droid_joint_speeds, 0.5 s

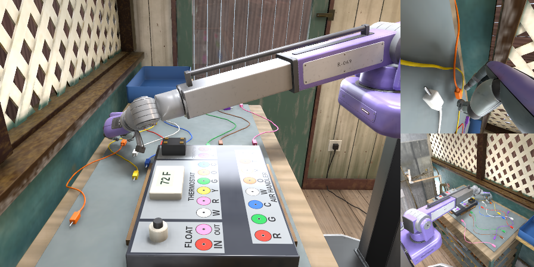R joints -15 79 281 -60 -62 24, 874 42 37, -6 -76 -65, 100 -8 0, 9, tips 15 28 122, 15 67 123, 6 36 87, -9 32 79, -18 32 70. Torso joints 686. Base. Camera 647 988 467, -2 -92 -40, -100 2 0

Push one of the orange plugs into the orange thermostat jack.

[-0.01, -0.05, 0.013, -0.08, -0.02, 0.04, 0.98, 0.000, 0.012, 0.000, 0.002, -0.004, -0.001, 0.000, 0.000, 0.000, 0.000, 0.000, 0.000, 0.000, 0.000, 0.000, 0.000, 0.000, 0.000, 0.000]
